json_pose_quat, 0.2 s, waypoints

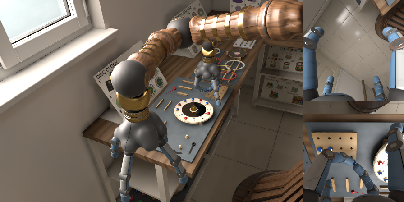R 517 -178 51, 0 0 -100, 73 69 0, 7, tips 0 -13 163, 125 0 173, 0 13 163, -121 0 174. L 446 549 291, 0 0 -100, 0 -100 0, 195, tips 0 110 179, 110 0 179, 0 -110 179, -110 0 179. Camera 141 940 867, 45 -67 -59, -87 -48 -11
{"right": {"position": [0.517, -0.178, 0.051], "rotation": [0.001, 0.395, 0.919, 0.001], "gripper": 0.007, "thumb": [0.000, -0.013, 0.163], "index": [0.125, 0.000, 0.173], "middle": [0.000, 0.013, 0.163], "ring": [-0.121, 0.000, 0.174]}, "left": {"position": [0.446, 0.549, 0.291], "rotation": [0.001, -1.000, 0.000, 0.001], "gripper": 0.195, "thumb": [0.000, 0.110, 0.179], "index": [0.110, 0.000, 0.179], "middle": [0.000, -0.110, 0.179], "ring": [-0.110, 0.000, 0.179]}}

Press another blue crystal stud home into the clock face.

{"right": {"position": [0.544, -0.091, 0.069], "rotation": [0.001, 0.386, 0.922, 0.000], "gripper": 0.000, "thumb": [0.000, -0.008, 0.159], "index": [0.130, 0.000, 0.170], "middle": [0.000, 0.005, 0.157], "ring": [-0.116, 0.000, 0.176]}, "left": {"position": [0.445, 0.550, 0.291], "rotation": [0.000, -1.000, 0.000, 0.000]}}
